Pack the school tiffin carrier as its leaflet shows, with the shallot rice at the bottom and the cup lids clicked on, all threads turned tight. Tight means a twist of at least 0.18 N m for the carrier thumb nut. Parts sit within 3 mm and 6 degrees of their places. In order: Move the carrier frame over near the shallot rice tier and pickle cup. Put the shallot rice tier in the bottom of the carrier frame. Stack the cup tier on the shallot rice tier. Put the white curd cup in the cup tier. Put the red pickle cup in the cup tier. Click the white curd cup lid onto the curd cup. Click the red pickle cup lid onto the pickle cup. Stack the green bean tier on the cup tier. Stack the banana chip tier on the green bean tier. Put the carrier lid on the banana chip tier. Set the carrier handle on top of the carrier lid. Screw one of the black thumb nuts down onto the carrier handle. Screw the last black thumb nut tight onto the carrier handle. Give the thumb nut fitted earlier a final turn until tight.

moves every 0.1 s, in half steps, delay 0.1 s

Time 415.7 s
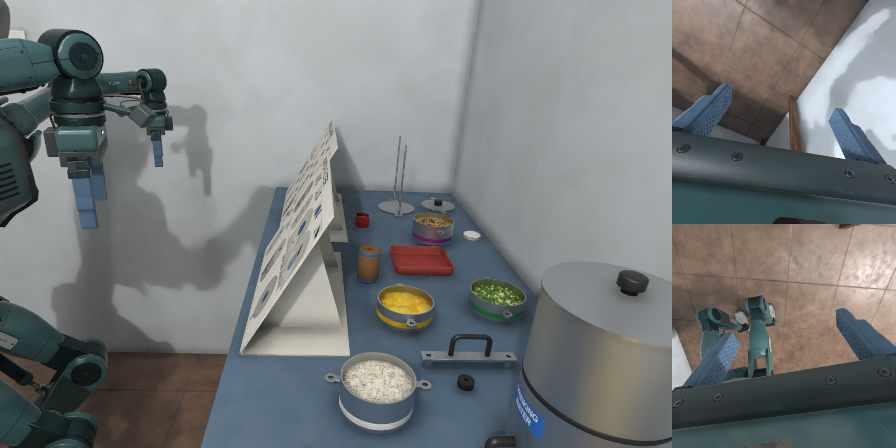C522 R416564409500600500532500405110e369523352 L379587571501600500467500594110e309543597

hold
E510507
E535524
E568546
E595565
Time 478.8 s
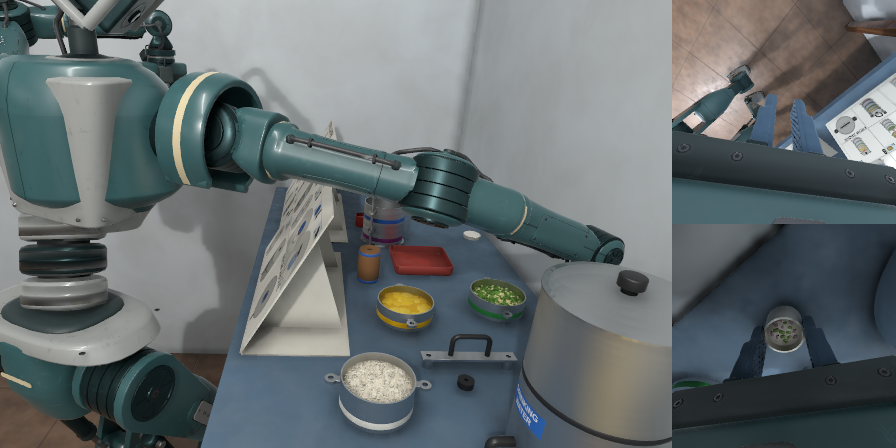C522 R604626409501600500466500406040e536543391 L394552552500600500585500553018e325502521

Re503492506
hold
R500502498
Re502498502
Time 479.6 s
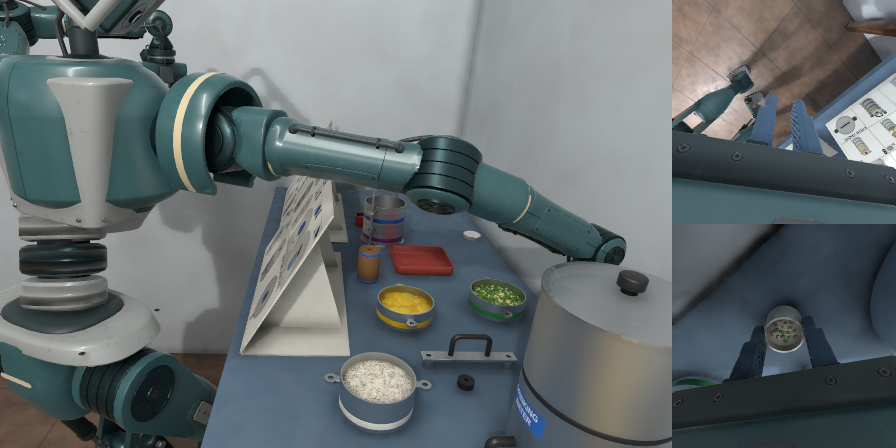C522 R604622409501600500466500406040e537536392 L394552552500600500585500553018e326502521

R500408526502488500500
R501396530500480500500
R501394536500476502500
R503390536500474502500
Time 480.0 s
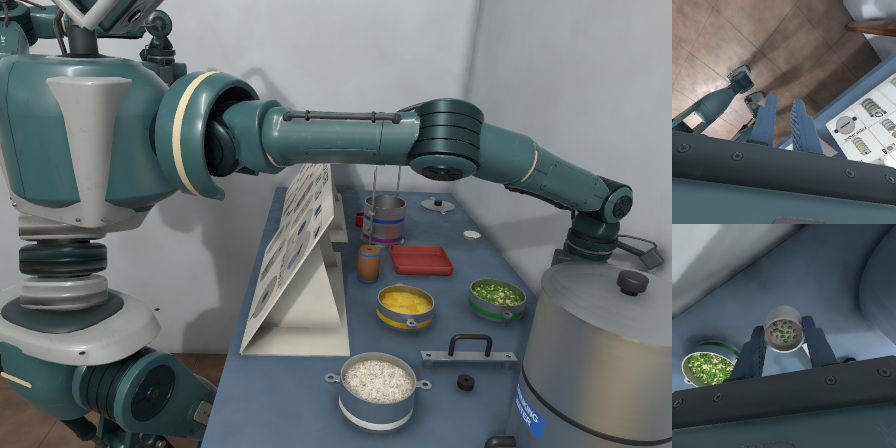C522 R604604415501600500477501403040e536527391 L394552552500600500585500553018e326502521

R501390536500470500500
R501392538500468500500
R499394538500468500500
R489396537500470500500
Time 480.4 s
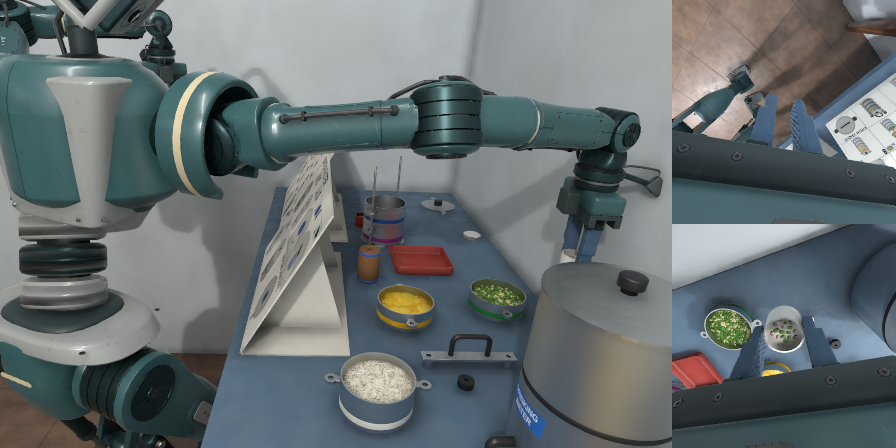C522 R604577424500600500501500400040e536520393 L394552552500600500585500553018e325502521

R476396538500468500500
R453410534500468500500
R433430528500470500500
R426460513500476500500
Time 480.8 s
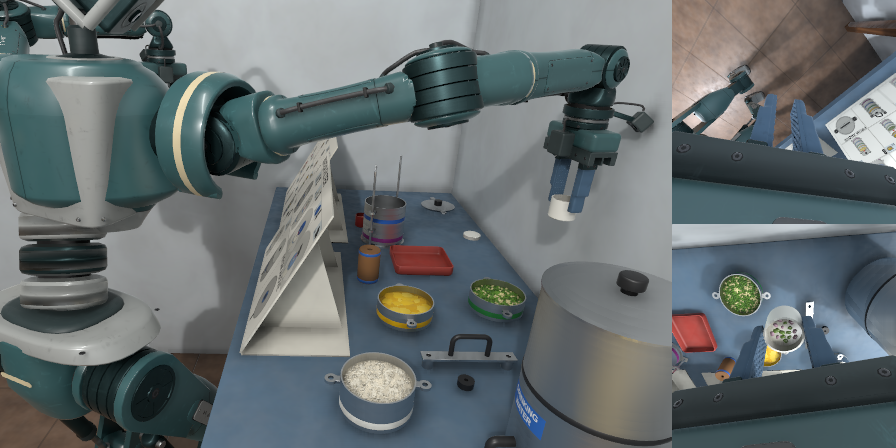C522 R595558432501600500524500403040e532511391 L394552552500600500585500553018e326502521

R426488499500480500500
R424506493500480502500e463480444
R426520469500480502500e451472439
R429534439500478502500
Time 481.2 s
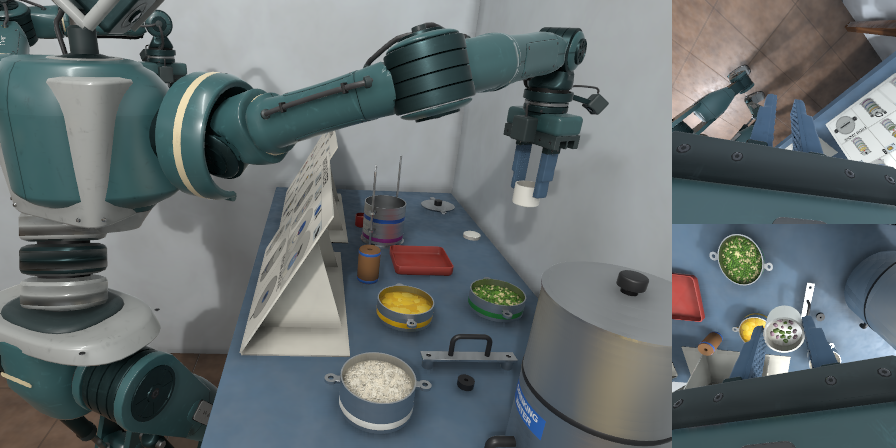C522 R582557431501600500538500408040e527508381 L394552552500600500585500553018e326502521

R447542425500480502500
R466542427500484502500
R485532442500488502500
R494522457500492502500
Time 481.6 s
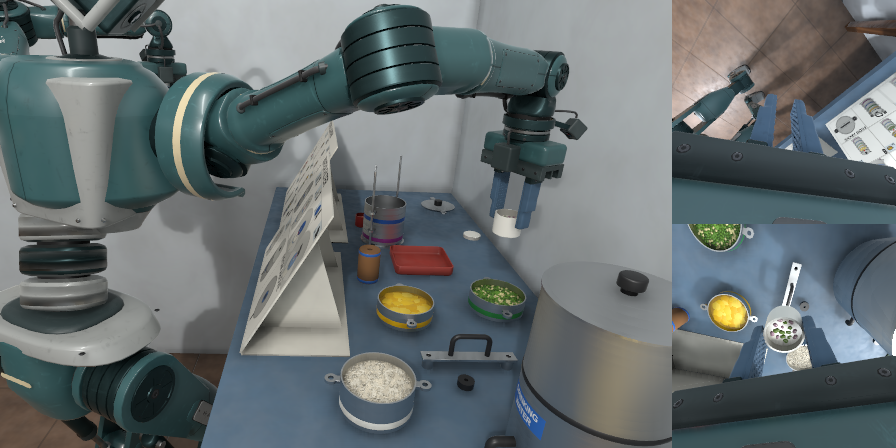C522 R572565416500600501551500414040e515504368 L394552552500600500585500553018e325502521

R496512476500496500500
hold
R500500498
hold
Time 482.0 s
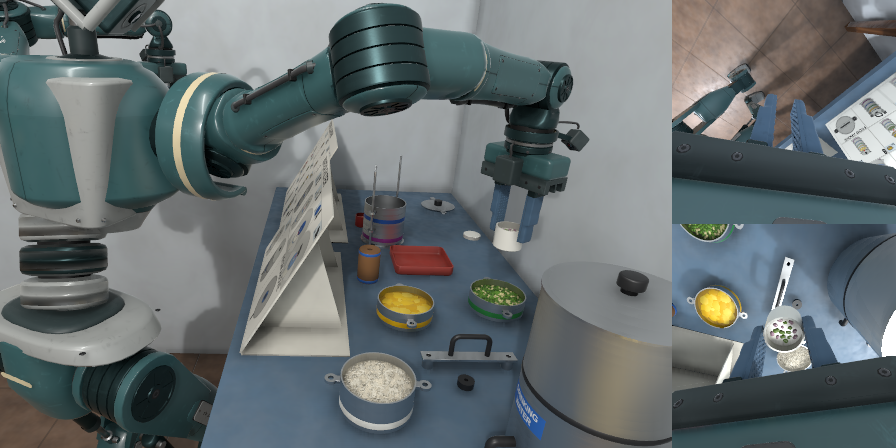C522 R571567411500600501553500415040e512504365 L394552552500600500585500553018e325502521

hold
B506503506
B518509517
B532517530
B542524539
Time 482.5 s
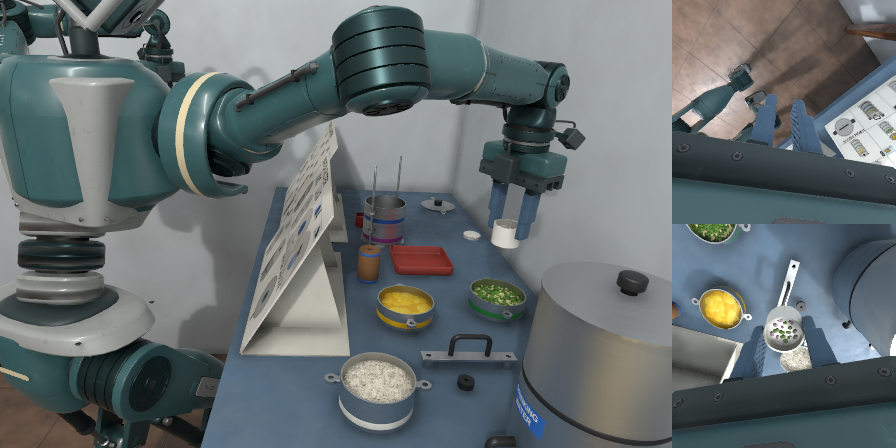C522 R571567422500600501556501417040e514504378 L389551556500600501583500555018e320502525

R499498504498500500500 B547527544
B547526545
B541523540
B530517529
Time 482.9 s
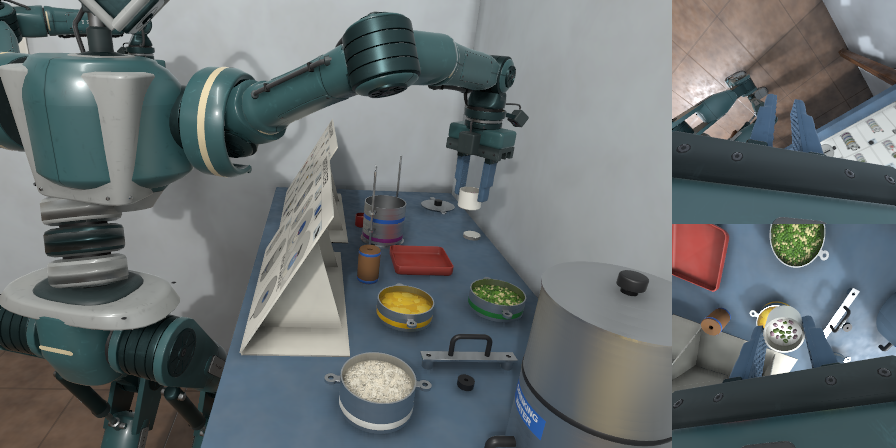C522 R567567462500600500565500424040e516504406 L371552574500600500576500565018e308502534

R499500496 B517509516
B508501508
B513496511
B527492522
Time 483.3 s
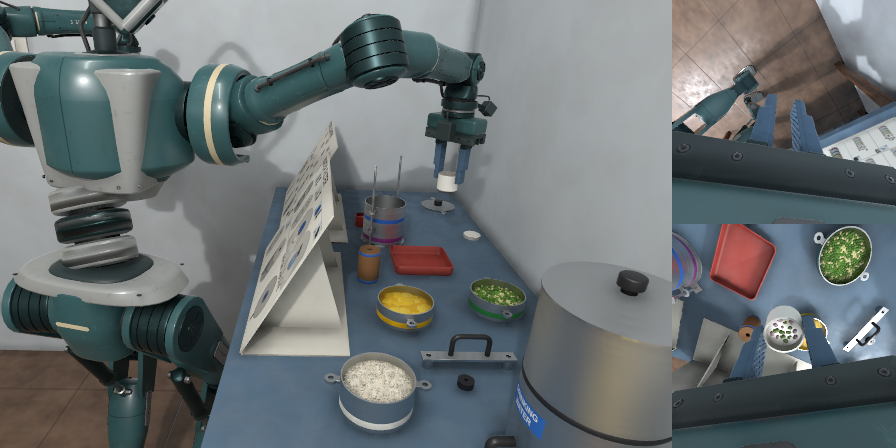C522 R564567482500600500569500428040e516504424 L361552582500600500572500569018e301502538

B542489533
B552488541
B556488543
B551488540
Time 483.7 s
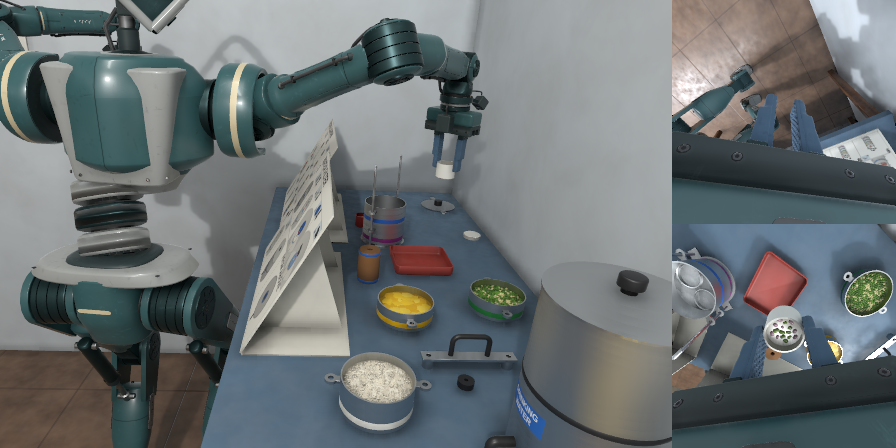C522 R568567512500600501576500435040e525504449 L357552593500600500566500575018e301502544

B543490534
B530493524
B515496512
hold
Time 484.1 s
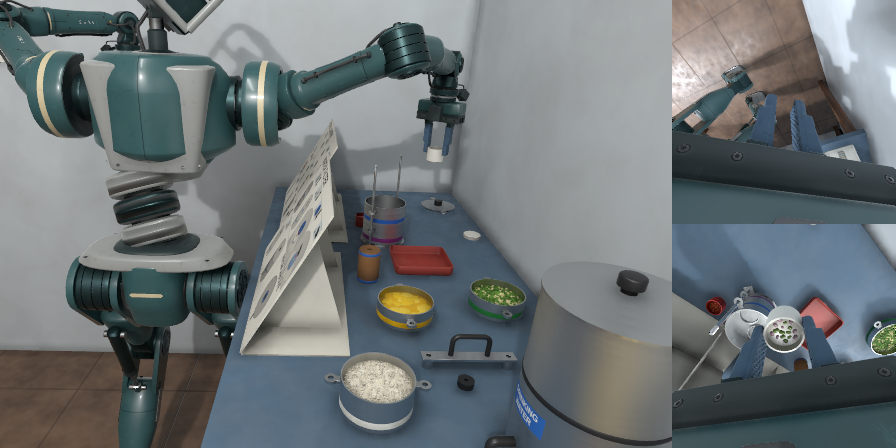C522 R569567547500600500582500443040e533504481 L351552607500600500558500582018e300502552

hold
hold
hold
hold
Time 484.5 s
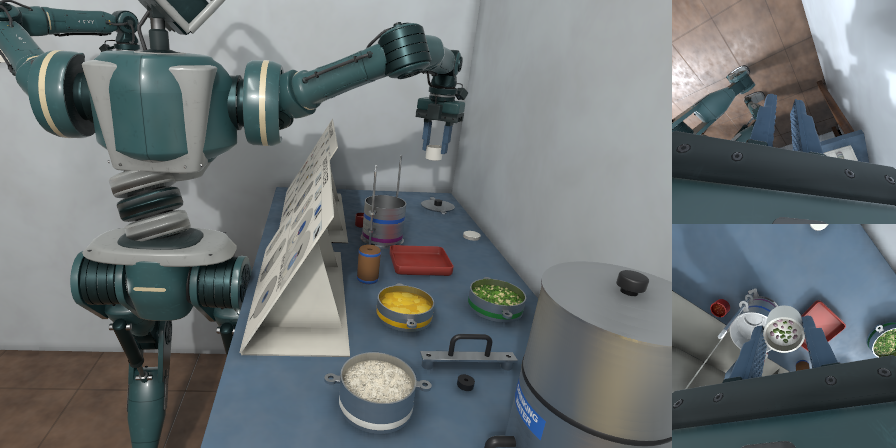C522 R569567548500600500582500443040e533504482 L350552607500600500557500582018e300502552

hold
R479500493
R455500487
R431500481
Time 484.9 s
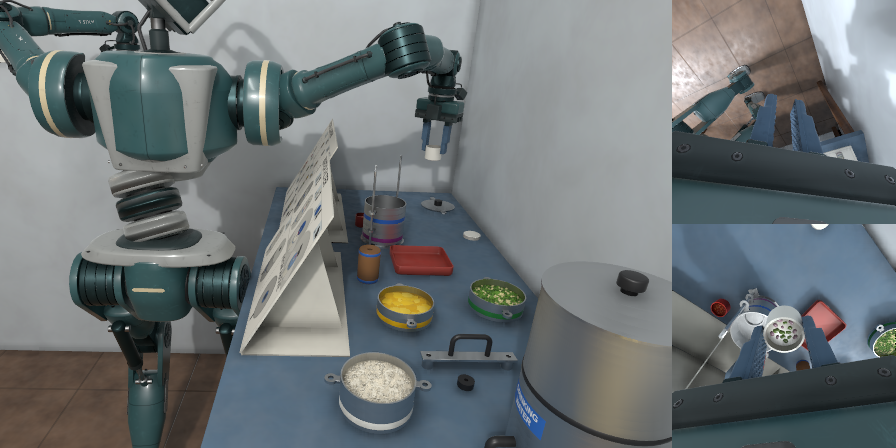C522 R566567548500600500582500443040e531503479 L351552607500600500557500582018e300502552

R416504475e477508451
R404518471499500502500e482530445
R406538472e485534453
R424562477e488522471
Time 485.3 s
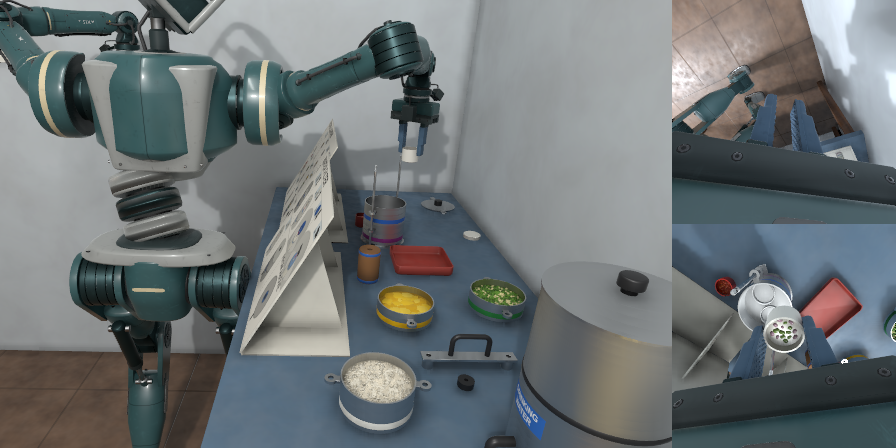C522 R550568543500600501582500443040e528505471 L350552607500600500557500582018e300502552

R445580484e496512486
R470584493e507508504
R489580499e515510515
R500562500e515510515
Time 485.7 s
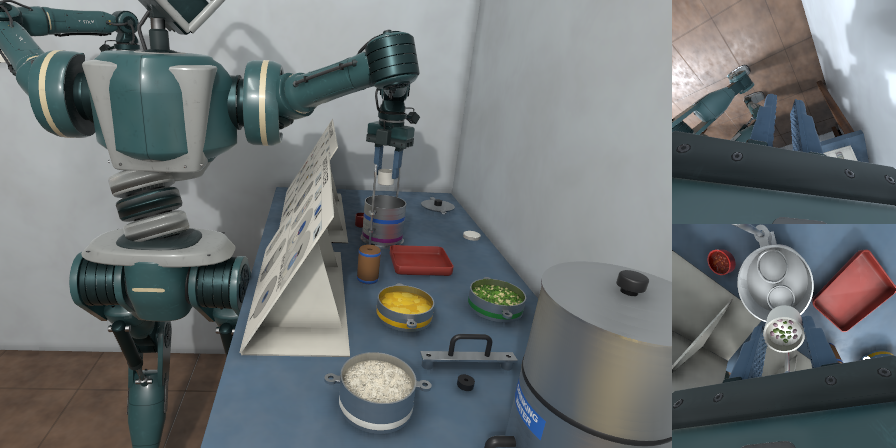C522 R537587539500600500582500443040e528509468 L350552607500600500557500582018e300502552

R502544501
R500522500
R500506500
hold
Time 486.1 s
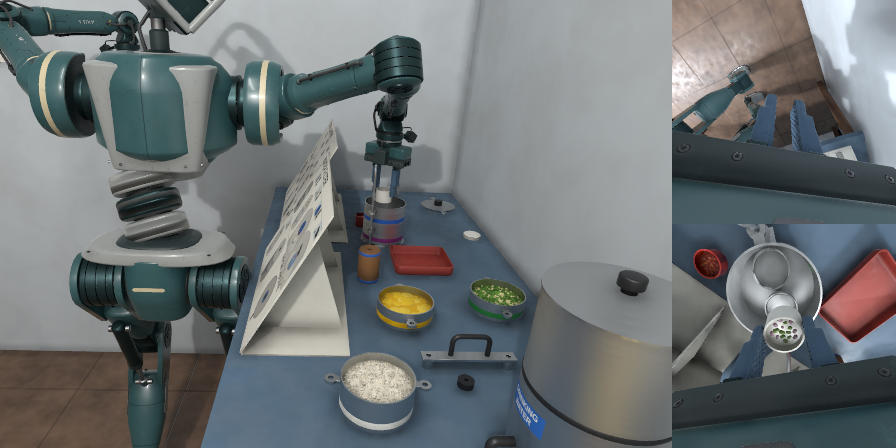C522 R537595540500600500582500443040e529510470 L350552607500600500557500582018e300502552

hold
R495516502
R492532502500498500500
R494544503
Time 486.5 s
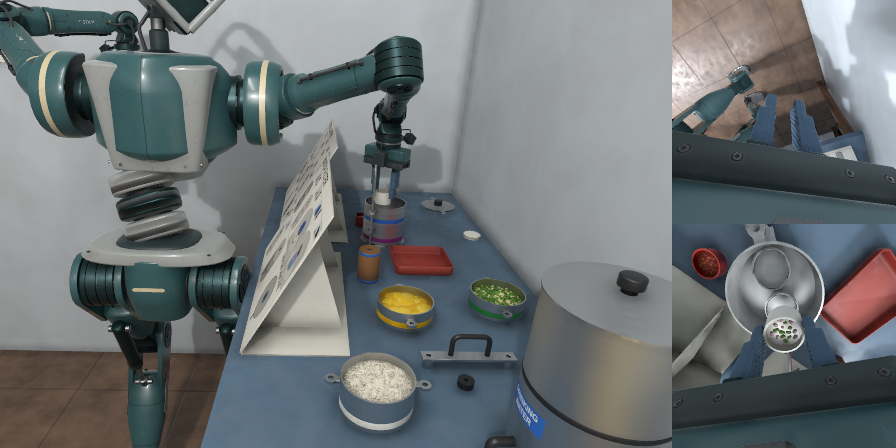C522 R537597540500600500583500444040e530510471 L350552607500600500557500582018e300502552

R497544501
R500536500
R500528500
R500522500
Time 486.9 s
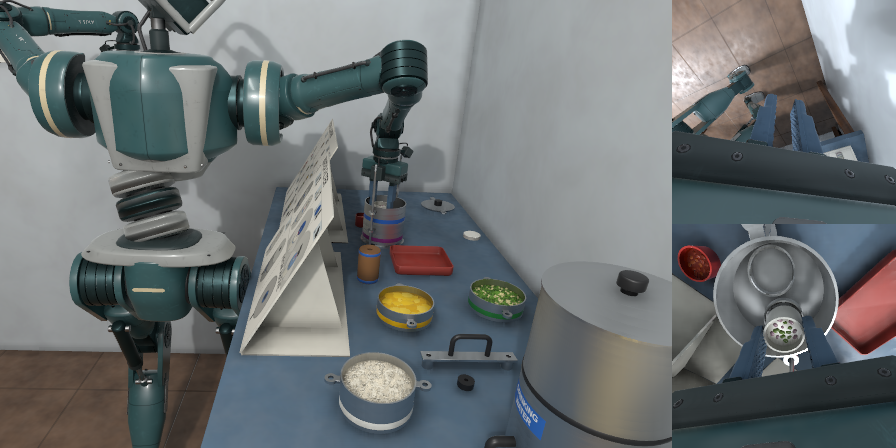C522 R536606540500600500583500444040e533512474 L350552607500600500557500582018e300502552

R500518500
R500512500
hold
hold
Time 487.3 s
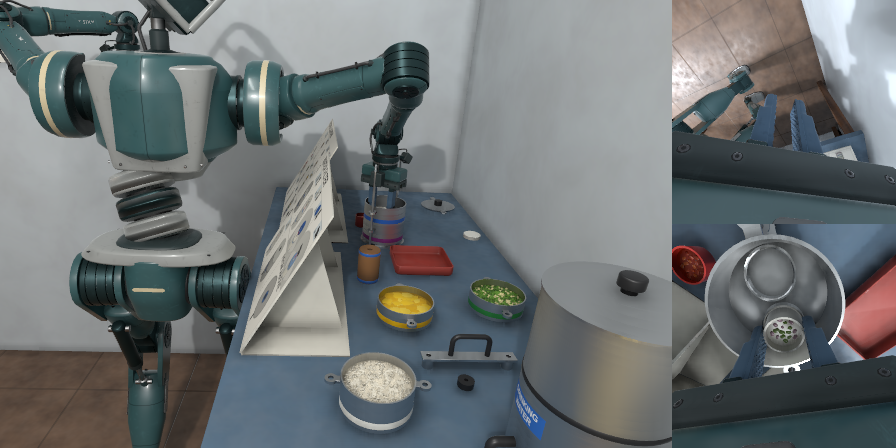C522 R536609540500600500583500444040e534513476 L350552607500600500557500582018e300502552

R500500500
R499500502500500500510
R499500502500500500508
hold
hold
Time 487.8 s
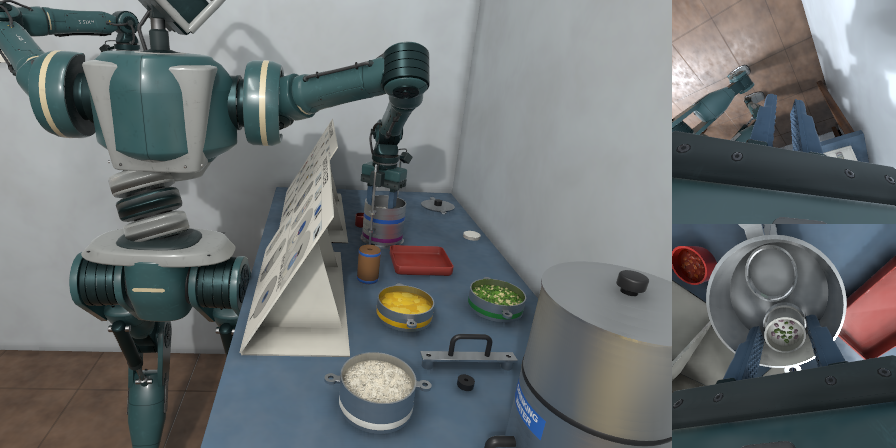C522 R536609540500600500583500444048e534513476 L350552607500600500557500582018e300502552

R500496500
R498478499
R498454499e485494478
R500432500e480492471
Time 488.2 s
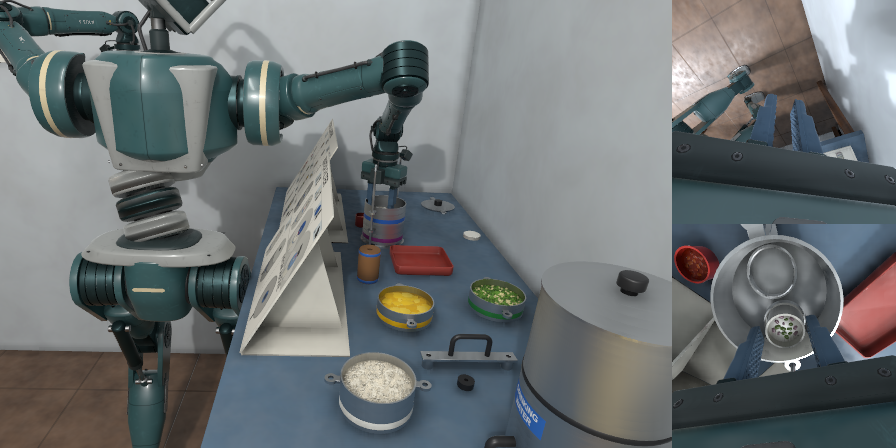C522 R536606540500600500583500444048e533512476 L351552607500600500557500582018e300502552

R502418501e477488471
R497416510500498500500e485490482
R493424526498492499505
R485454565497474501500
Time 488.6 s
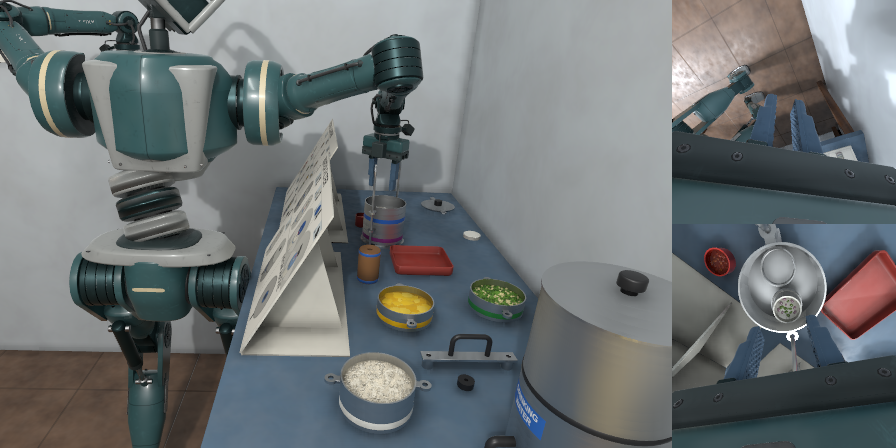C522 R535586543501600500584500446051e529510470 L350552607500600500557500582018e300502552

R479490602499456502507
R476526615500446500500
R479550602500442500503
R485568569500448500500
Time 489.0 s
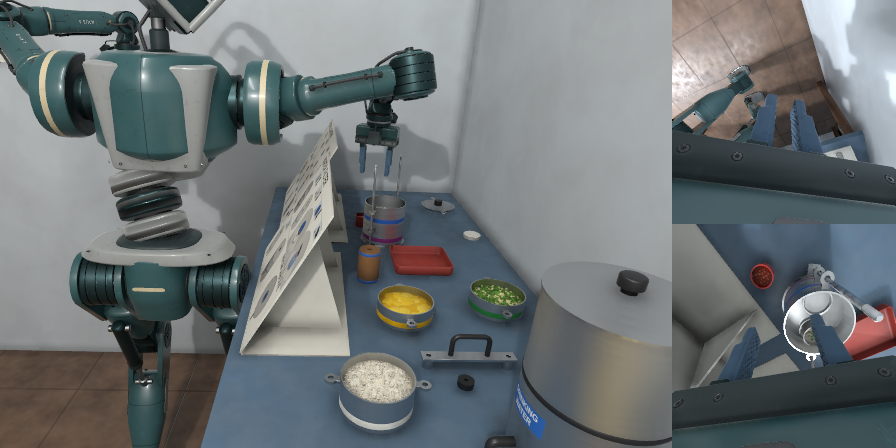C522 R531588562500600500597500475061e539515486 L351552607500600500557500582018e300502552

R491576541502460501500
R497564519503474499500
R500546509503484499500
R499524502
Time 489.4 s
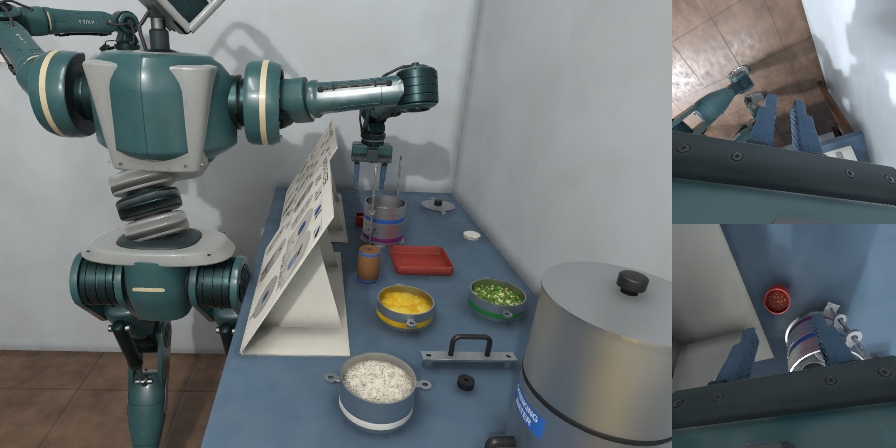C522 R529602570500600500600500502061e544523500 L351552607500600500557500582018e300502552

R500508500500498500500
R500500500
hold
R500502500
R497516501
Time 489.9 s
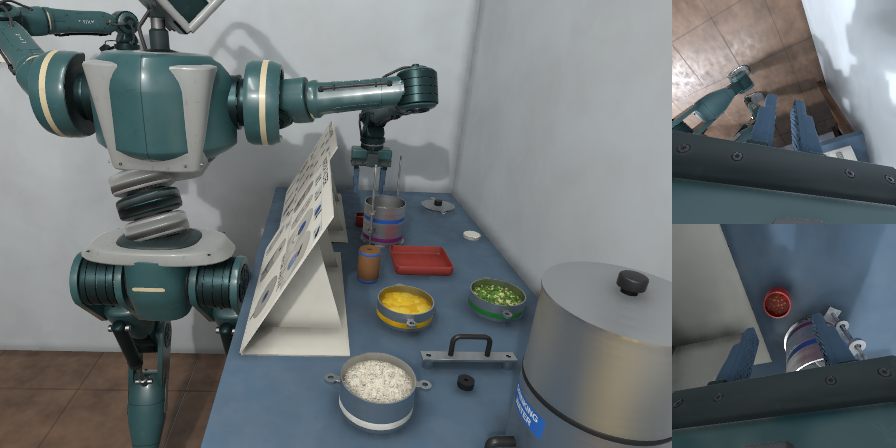C522 R529604570500600500600500504061e544523501 L350552607500600500557500582018e300502552

R493534501500500500495
R491552504
R491562504
R492562502
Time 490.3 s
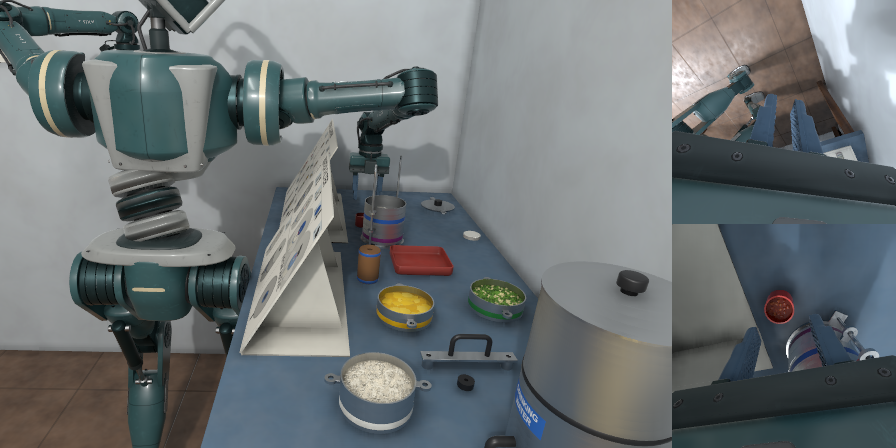C522 R528613571500600500600500504056e545526505 L350552607500600500557500582018e300502552

R493556501
R497544501
R500532500501502498497
R500518500
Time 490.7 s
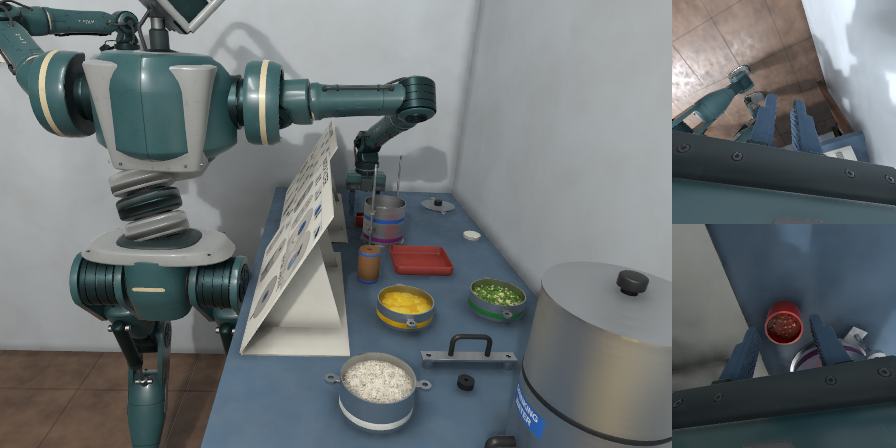C522 R527623571500600500600500504056e546529509 L350552607500600500557500582018e300502552

R500506500500500500500
hold
hold
hold
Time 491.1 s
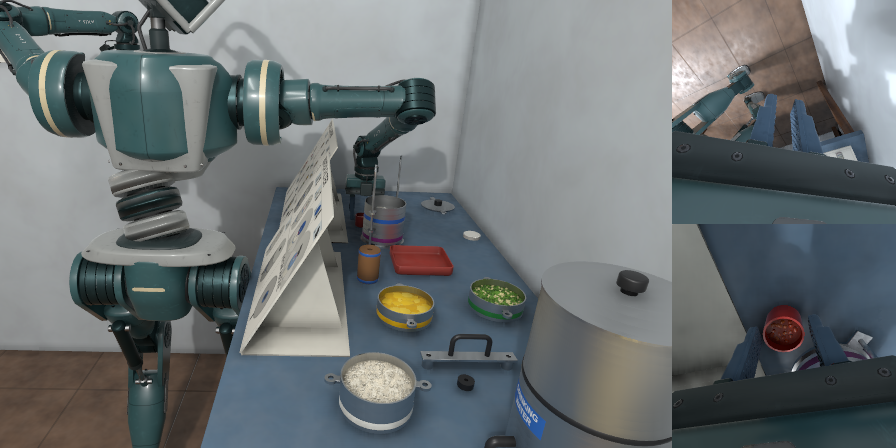C522 R527625571500600500600500503053e546530510 L350552607500600500557500582018e300502552

hold
R500498500500500500475
hold
R500500500
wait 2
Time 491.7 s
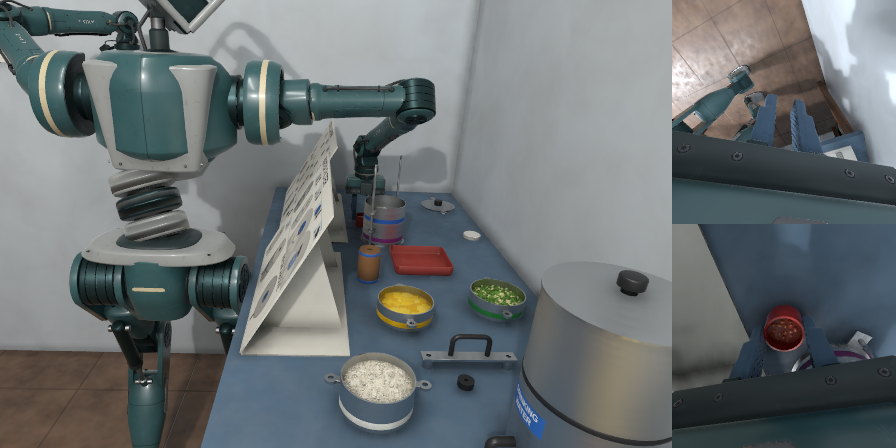C522 R527625571500600500600500503041e546530510 L350552607500600500557500582018e300502552

hold
R500488500
R500464500
R500438500
R498416499e496480466
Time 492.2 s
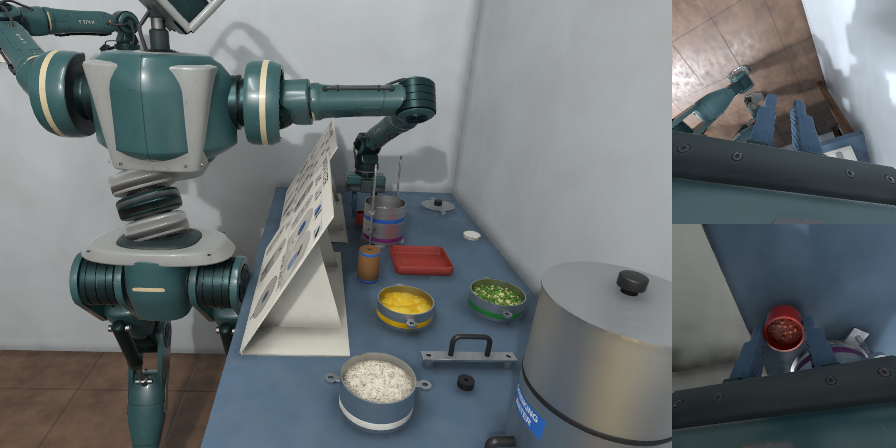C522 R527622571500600500600500503040e546529508 L351552607500600500557500582018e300502552

R500404500500514500500
R501398498500538500500
R499400497499560502500
R498406499499574502500
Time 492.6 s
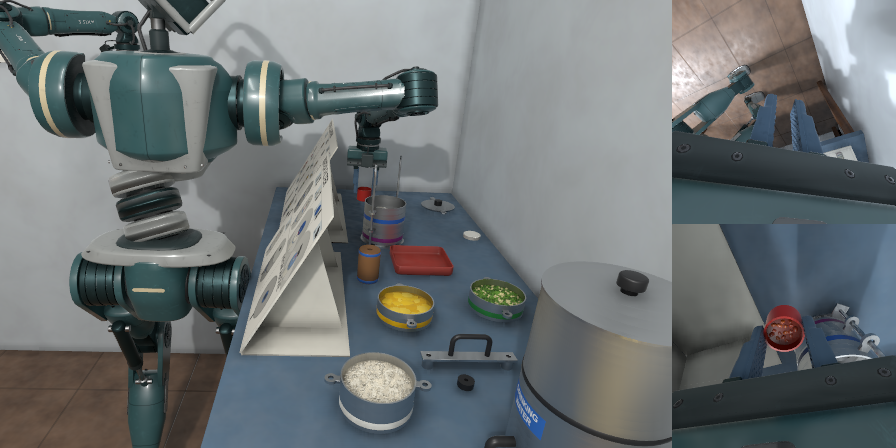C522 R527602571501600501600500490040e544524501 L350552607500600500557500582018e300502552

R500416500499578502500
R500424500497580501500e499500493
R500426500497580501500e501506498
R500430500500578500500e500502500
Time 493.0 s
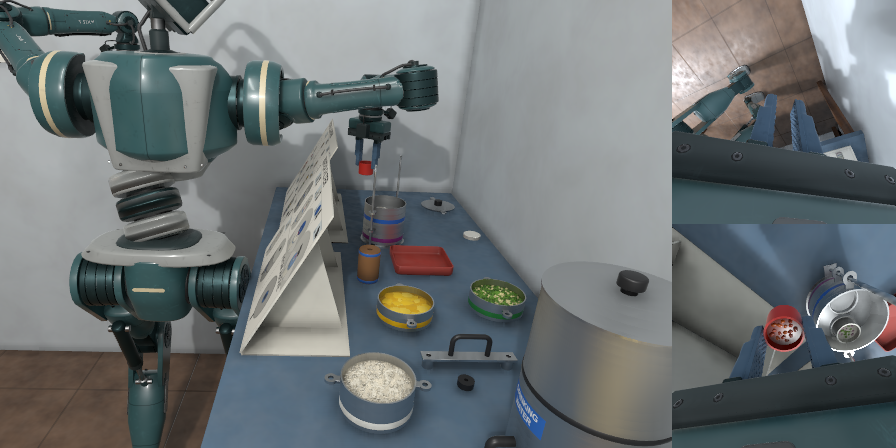C522 R527583571500600500578500438040e543522497 L350552607500600500557500582018e300502552

R501432498500580500500e501502498
R502434496499580502500
R504436497499580502500
R506438494500578500500
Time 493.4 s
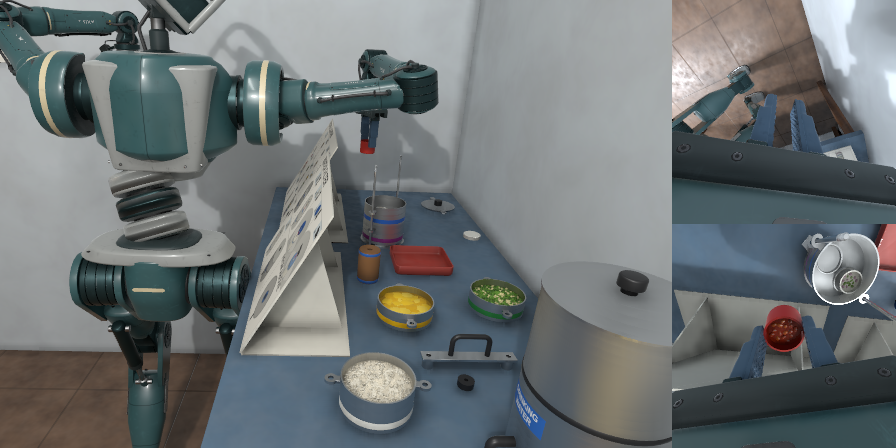C522 R527566570500600500522500402040e544523498 L350552607500600500557500582018e300502552

R508440489500578500500e496486498
R513442484500580500500e486452483
R519448478499580502500e474426468
R522454471499580502500e470432459
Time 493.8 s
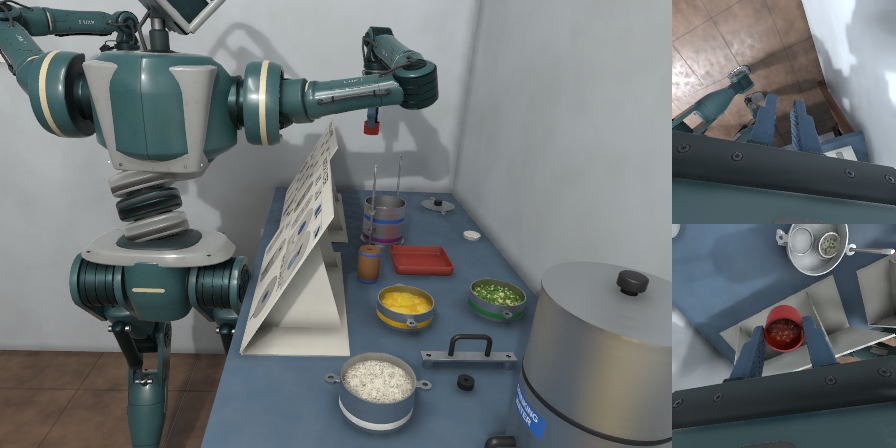C522 R529554568500600501471501404040e542518496 L351552607500600500557500582018e300502552

R532468463500578500500
R540484456500578500500
R541504454500578500500
R537524457500578500500
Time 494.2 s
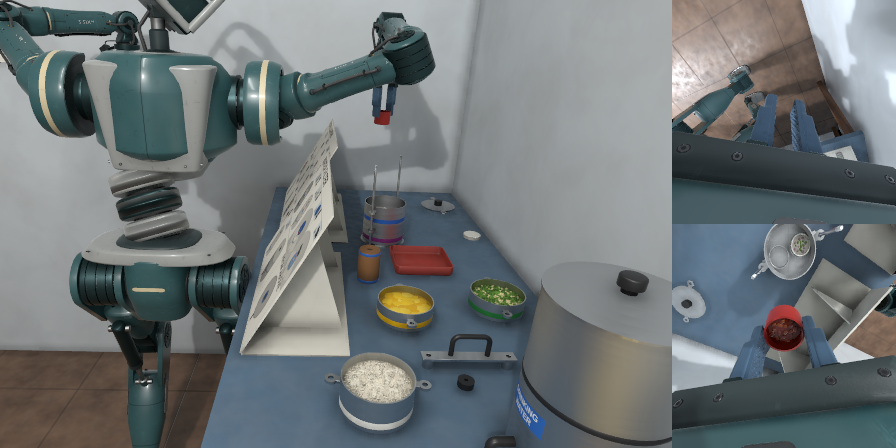C522 R536547560500600500422500438040e536506486 L350552607500600500557500582018e300502552

R532542463500580500500e475488462
R523558474500580500500e485498474
R513570484498578499500e492498486
R506580494499578502500
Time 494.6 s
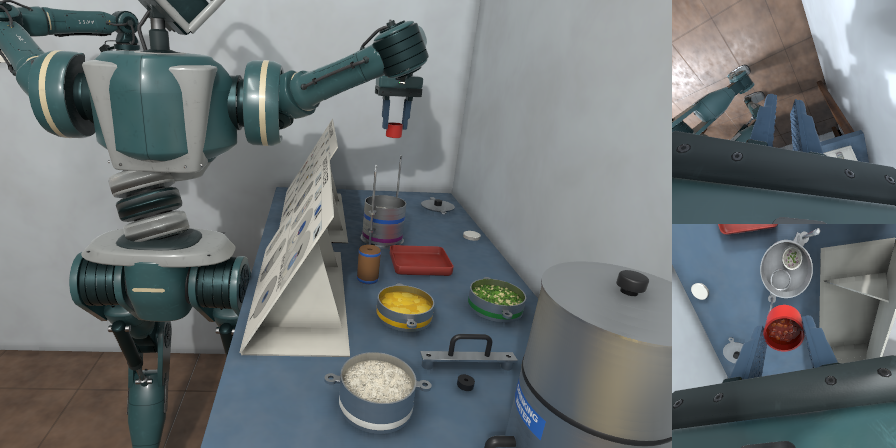C522 R543558552500600501400500500040e531504477 L350552607500600500557500582018e300502552

R504588497500576500500
R500596500500568500500
R499600502500550500500
R499596502500524500500
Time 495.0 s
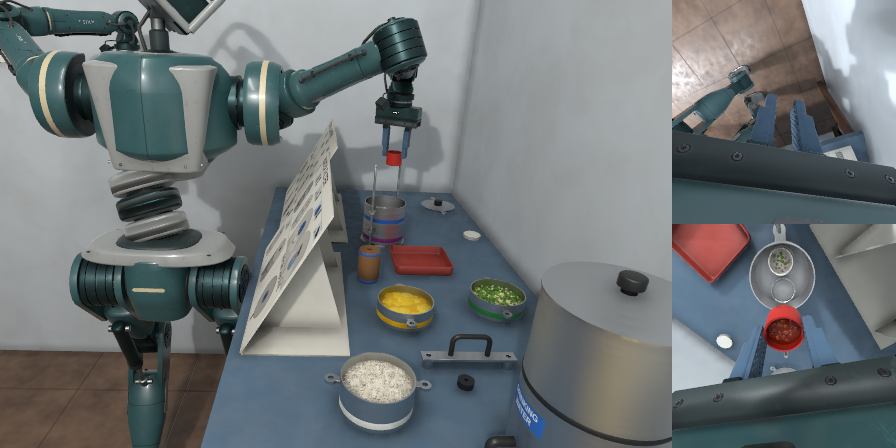C522 R543575551500600500411500546040e531502479 L350552607500600500557500582018e300502552

R500578500
R500558500
R500536500
R500514500
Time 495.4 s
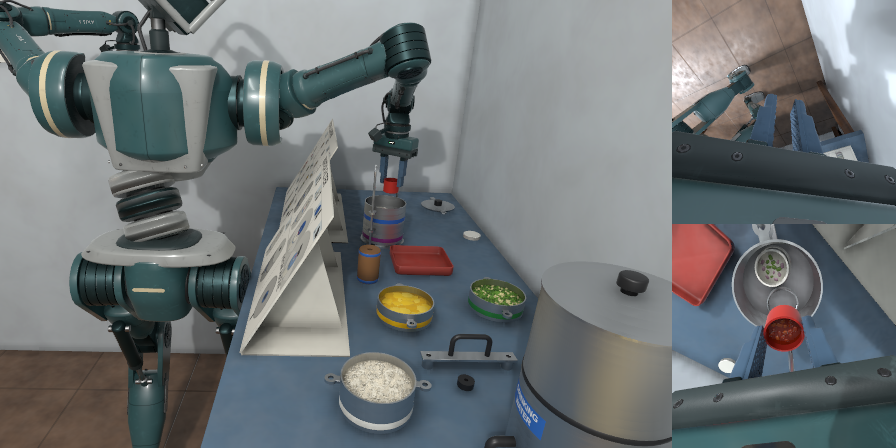C522 R543593551500600500417500555040e534505484 L350552607500600500557500582018e300502552

R500502500
hold
hold
R503516499
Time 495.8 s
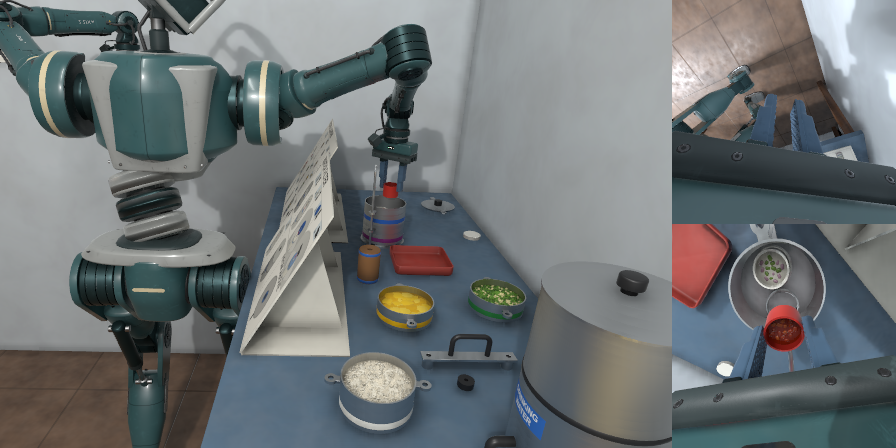C522 R543594551500600500417500555040e535505485 L350552607500600500557500582018e300502552

R504534497500502500500
R503544499
R500542500
R500536500
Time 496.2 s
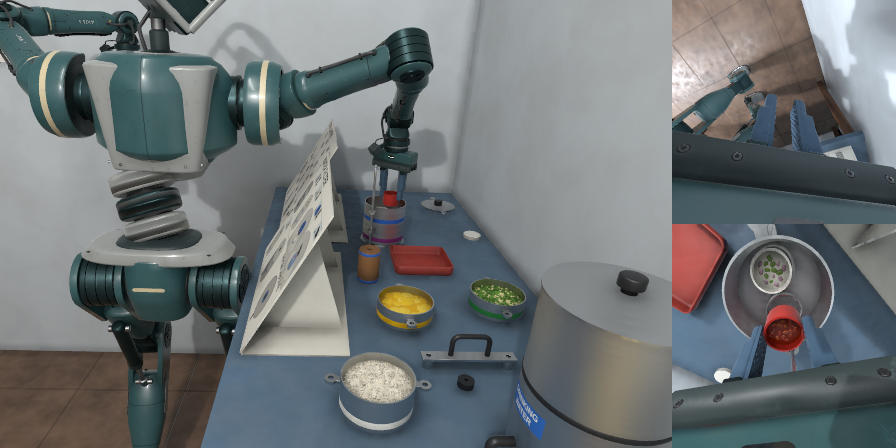C522 R544602551500600500417500556040e536506487 L350552607500600500557500582018e300502552

R500528500
R500522500
R500518500
R500510500
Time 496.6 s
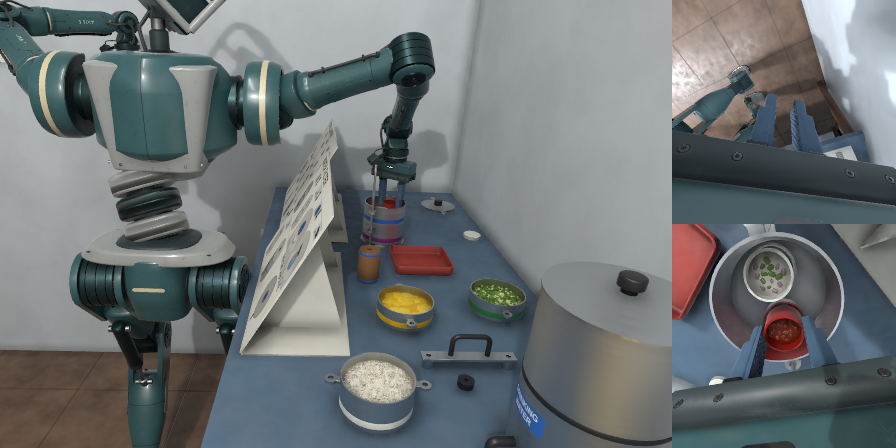C522 R544608551500600500417500556040e538509490 L350552607500600500557500582018e300502552

R500504500
hold
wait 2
R497500501500500500510
R497500501500500500508
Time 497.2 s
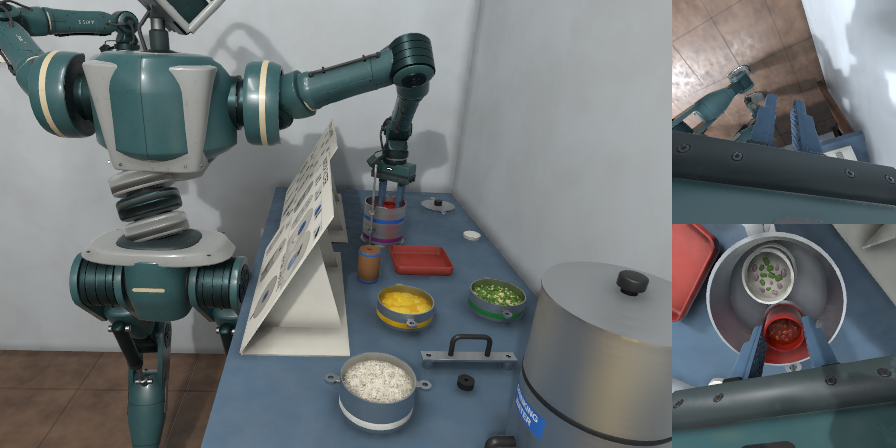C522 R544609551500600500417500556040e538509490 L350552607500600500557500582018e300502552

R500500500
hold
R500496500
R500476500
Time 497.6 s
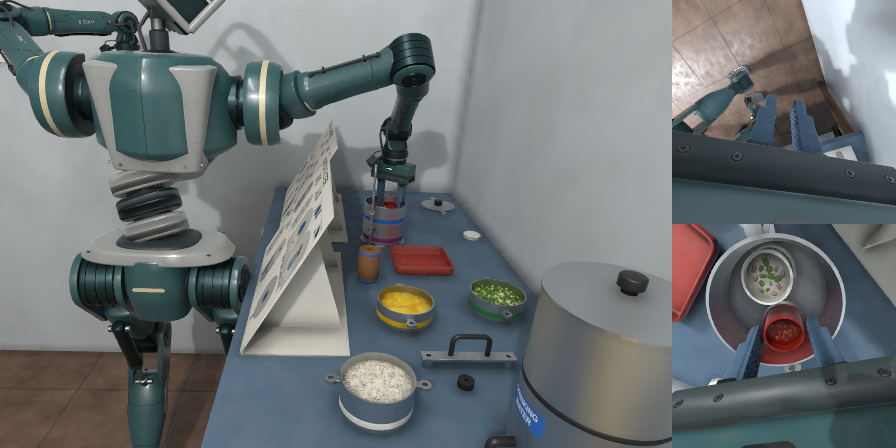C522 R544608551500600500417500556048e538509490 L350552607500600500557500582018e300502552

R500452500
R498428499
R502412496500498500500
R513416480499492502500
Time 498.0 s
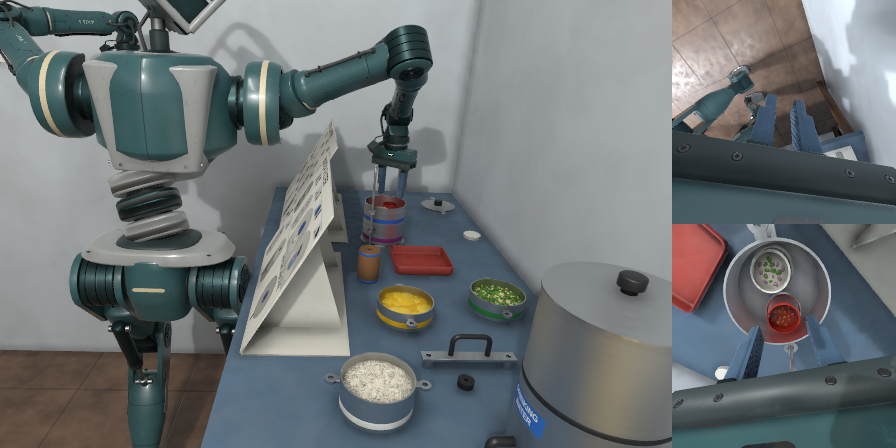C522 R544596551500600500417500556048e536505486 L350552607500600500557500582018e300502552

R526432460498480504504
R552462433495454502500
R577488412492428502503
R603500424488410500500
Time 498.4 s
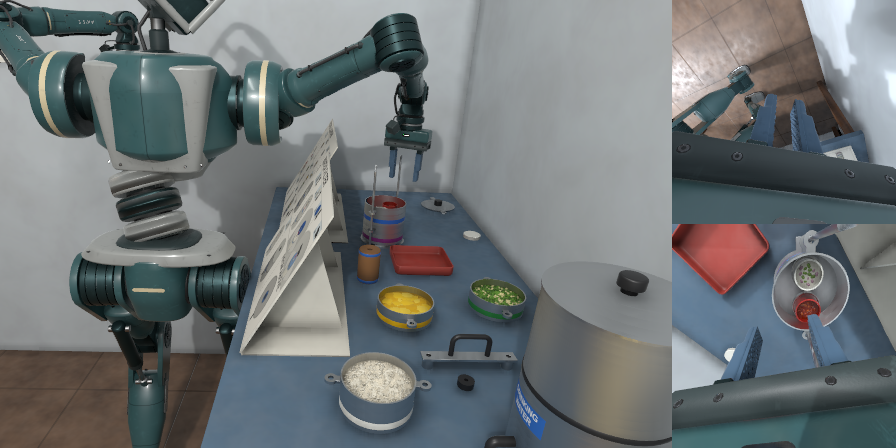C522 R552584540499600497406500534055e529501477 L350552607500600500557500582018e300502552

R623502451487400500503
R630506482486396497500
R630510505486394492503e543544546
R621526529488394489500
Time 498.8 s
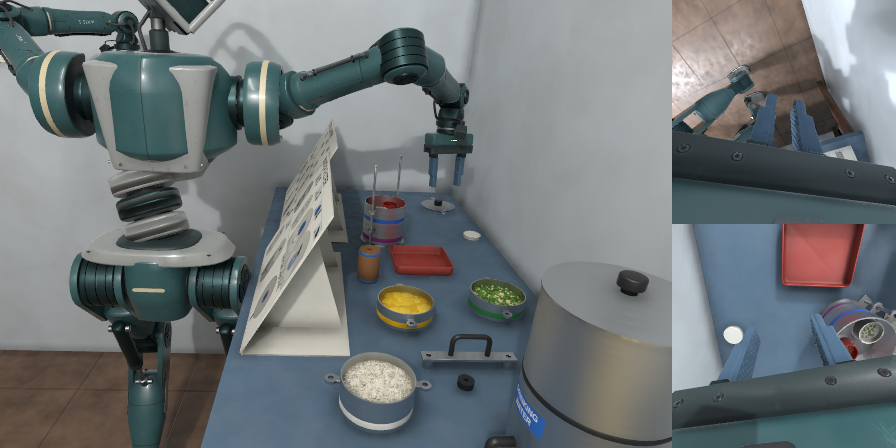C522 R581585532506599488412500453061e535509480 L350552607500600500557500582018e300502552

R609544550489396487503
R594566570492398486500
R575576580495404484500
R555576578497420485500
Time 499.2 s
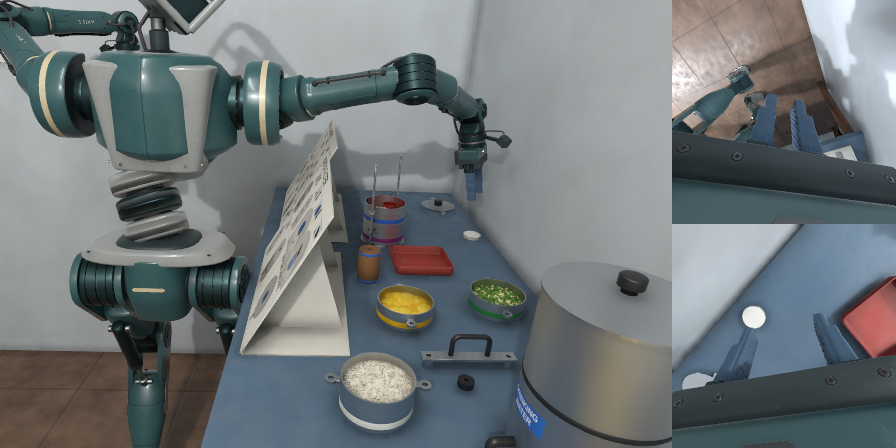C522 R600596542520598491459500409064e541517491 L350552607500600500557500582018e300502552

R539568571498438487500
R524554556500458491500
R515538540501472494503
R506520522502486496500
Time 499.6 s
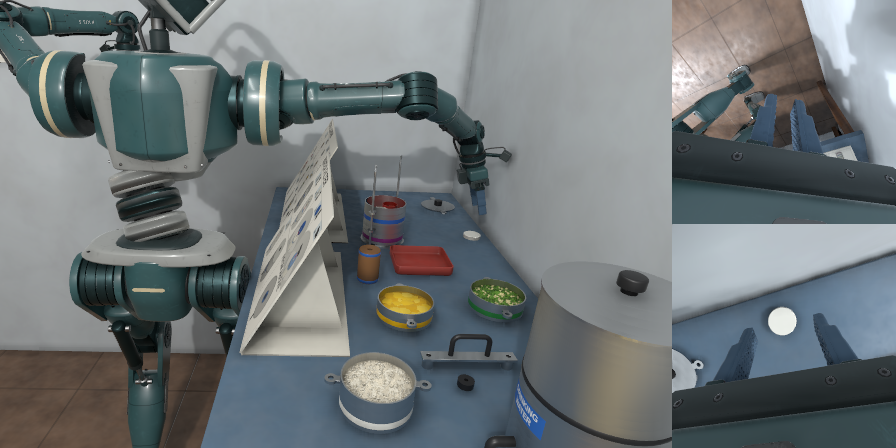C522 R607609556529596500502500400067e545528504 L350552607500600500557500582018e300502552

R502506508
hold
hold
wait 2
R498522499500500500495
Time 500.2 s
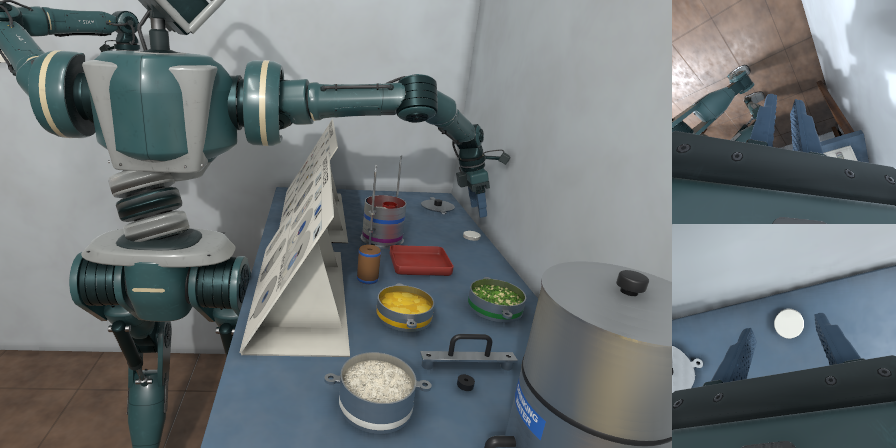C522 R608610557529596502503501400067e545528504 L350552607500600500557500582018e300502552

R496548500500500500491
R496566500
R496572500498500499500
R496562500
